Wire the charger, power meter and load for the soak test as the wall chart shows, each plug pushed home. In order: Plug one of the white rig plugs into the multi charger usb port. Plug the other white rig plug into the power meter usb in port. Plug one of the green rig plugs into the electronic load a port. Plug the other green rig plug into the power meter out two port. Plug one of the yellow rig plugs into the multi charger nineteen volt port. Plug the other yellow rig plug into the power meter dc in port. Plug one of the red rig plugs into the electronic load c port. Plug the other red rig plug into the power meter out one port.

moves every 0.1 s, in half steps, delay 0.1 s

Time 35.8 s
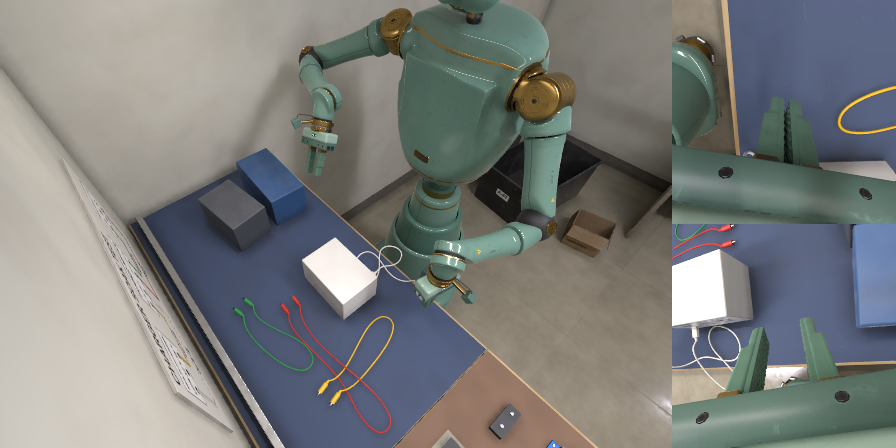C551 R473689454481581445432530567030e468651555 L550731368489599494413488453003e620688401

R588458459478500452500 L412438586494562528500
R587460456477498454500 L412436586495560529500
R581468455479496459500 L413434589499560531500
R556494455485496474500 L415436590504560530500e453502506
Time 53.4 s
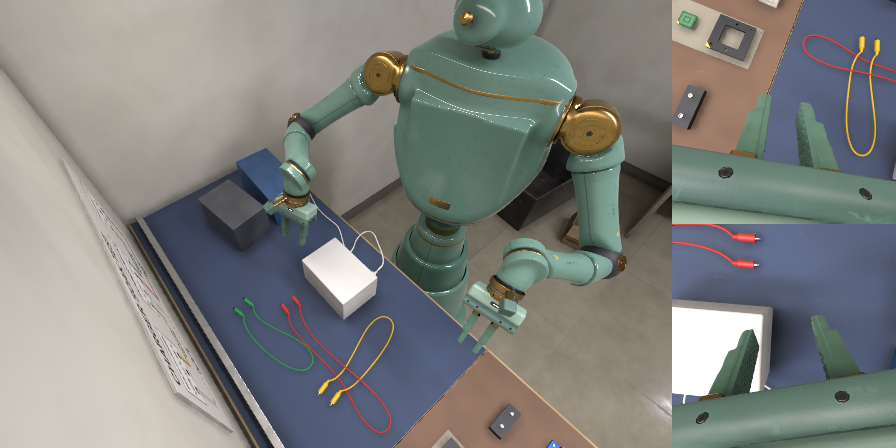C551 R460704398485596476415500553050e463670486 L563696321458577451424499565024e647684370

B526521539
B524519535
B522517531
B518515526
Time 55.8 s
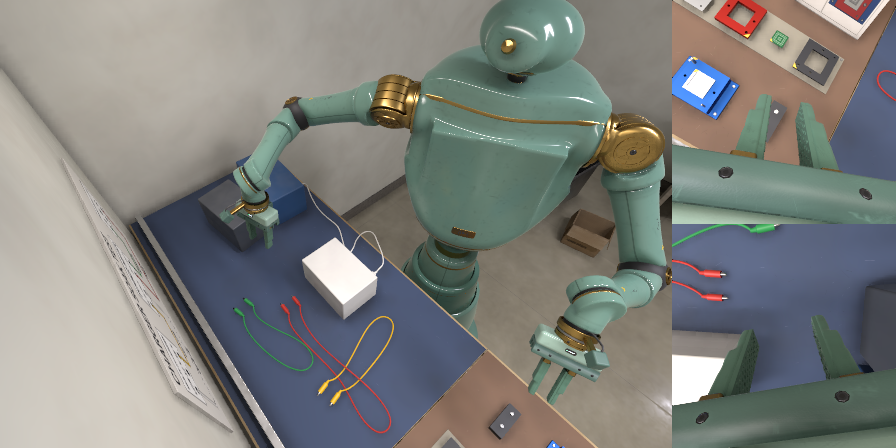C551 R434704403492599486418501557050e462651477 L591696298467577445414499551024e666684361

R448502624509514496500
R452502626509514496500
R456502626509514496500
R455502628509516496500
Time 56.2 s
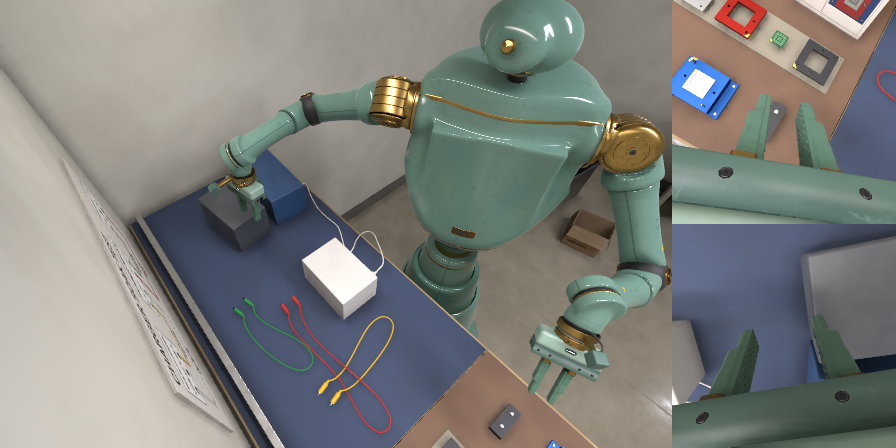C551 R424704425494599491423501564050e471655488 L591696298467577445414499551024e666684360

R456502626507516495500
R456502626507514495500e517506514
R457504625507514495500
R461510613507512495500
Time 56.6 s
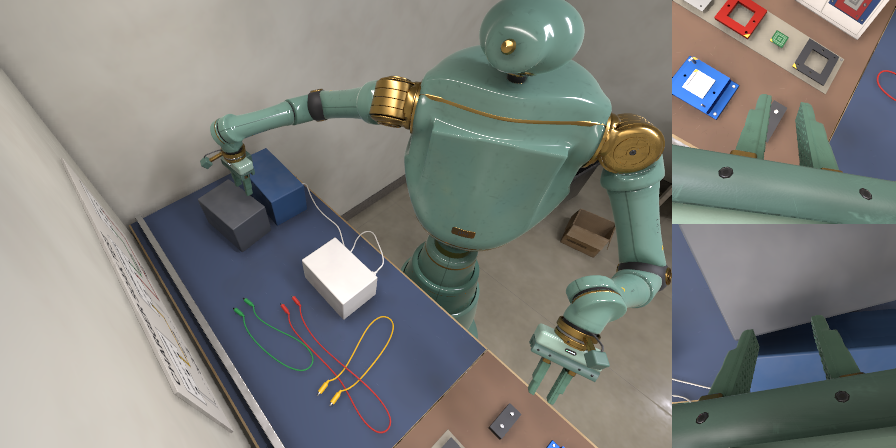C551 R414704452497600496430501571050e477655493 L591696298467577445414499551024e666684360

R472524585507510495500
R485534553
R496528525
hold
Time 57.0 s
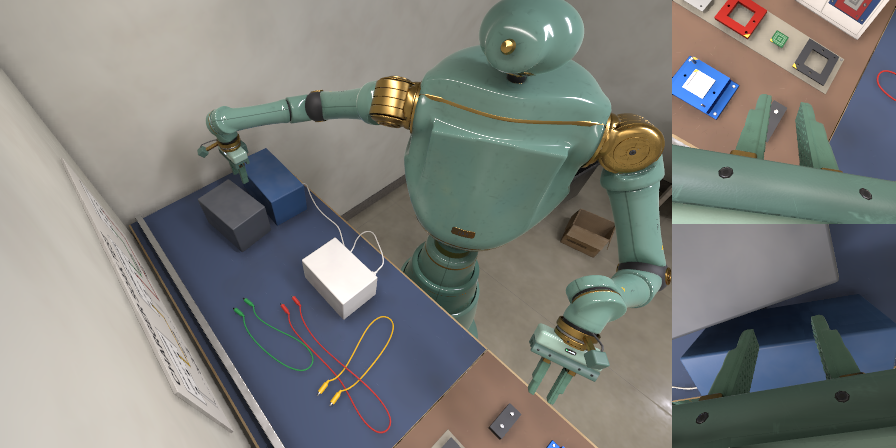C551 R408708471500600500435500576050e477656493 L591696298467577445414500551024e666684360

hold
hold
hold
hold
R502520505500502500500
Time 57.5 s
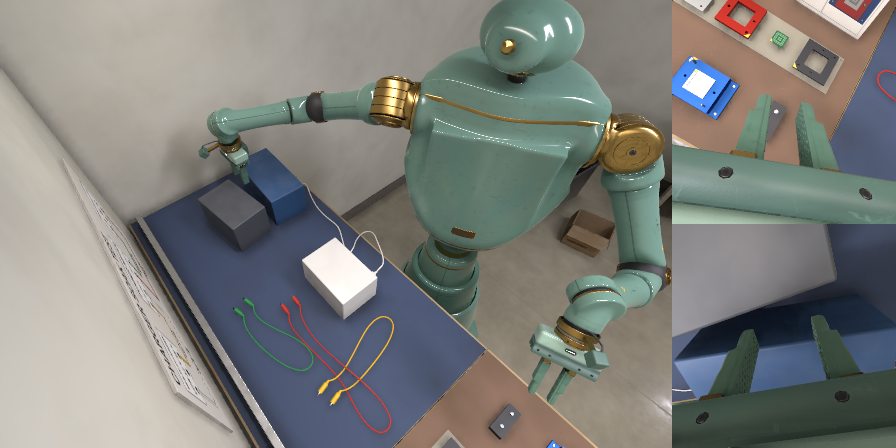C551 R408709471500600500435500576050e477656493 L591696298467577445414500550024e666684360

R504540509
R505550507500502500500
R503548504
R501546503501500498500
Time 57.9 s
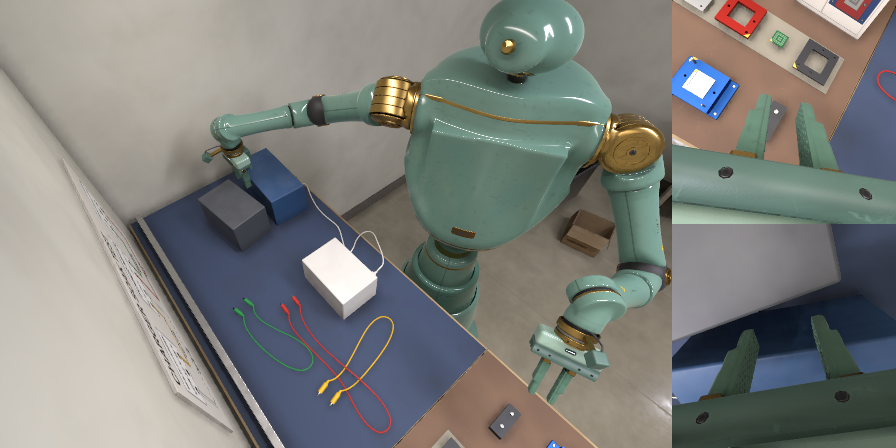C551 R408715472500600500436500577050e478659492 L591696298467577445414500550024e666684360

R502546501
R502546501
R504544502502500501500
R504540505503500499500
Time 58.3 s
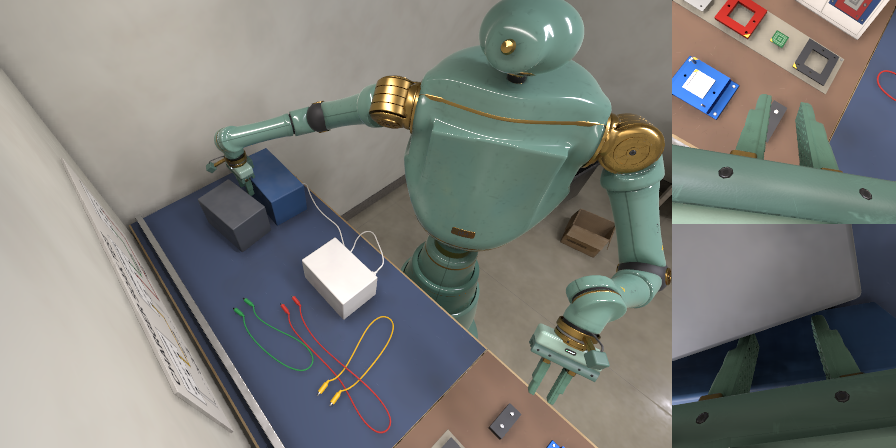C551 R409725472501600500436501577050e478663489 L591696298467577445414500550024e666684360

R508532507505500496500
R510518510506500494500
R514504512507500492500
R517498514
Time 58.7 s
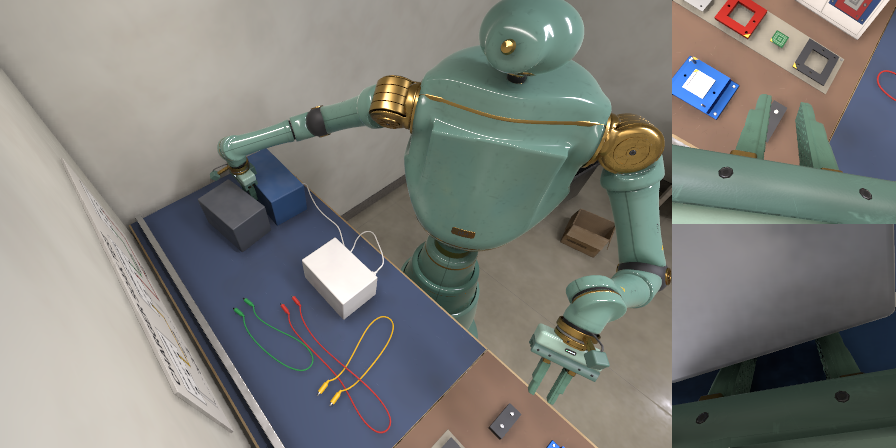C551 R410733473504600503436500577050e478665486 L591696298467577445414500550024e666684360

R516498513
R522500519
R526502523504500497500
R529502527
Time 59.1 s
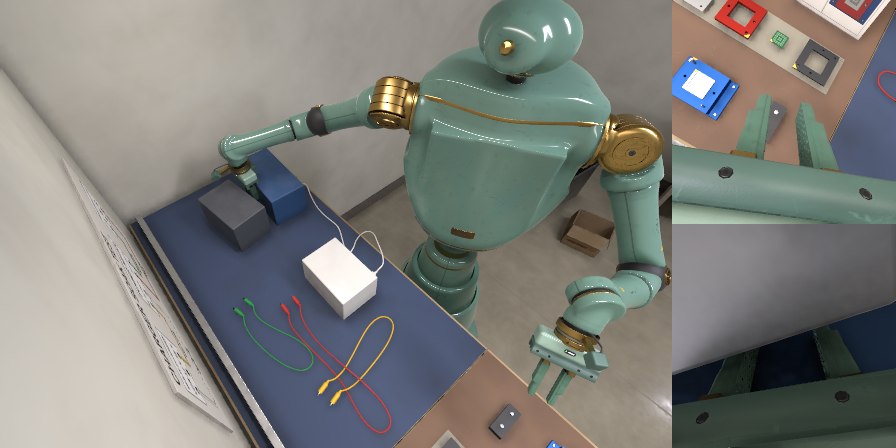C551 R411733474505600504436500577050e479665488 L591696298468577445414500550024e666684361

R529502527
R529502527
R527502526e518506510
R529502527503498495500
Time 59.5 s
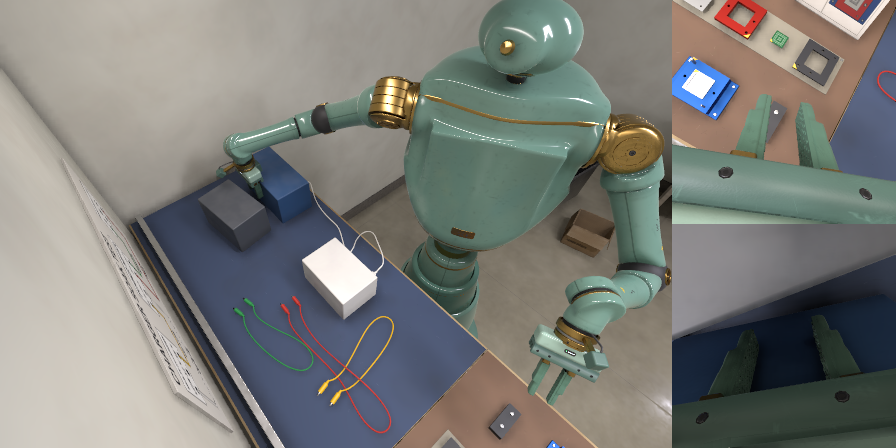C551 R415733477505600505437500577050e482665491 L591696298467577445414500550024e666684360

R529504527
R523502521
hold
hold
